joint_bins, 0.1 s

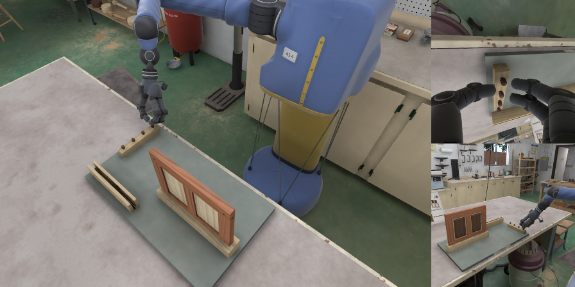R joints 96 79 -88 130 -65 -6 54, 670 -377 75, 46 26 -85, 0 96 29, 25, tips 0 -25 159, 15 23 160, -15 23 160. Torso joints 641. Base. Camera 1107 356 890, -48 -42 -77, -63 78 -3

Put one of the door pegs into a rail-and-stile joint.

126 127 127 127 129 126 128 27 128 129 128 128 127 128 128 127 128 128 128 128 128
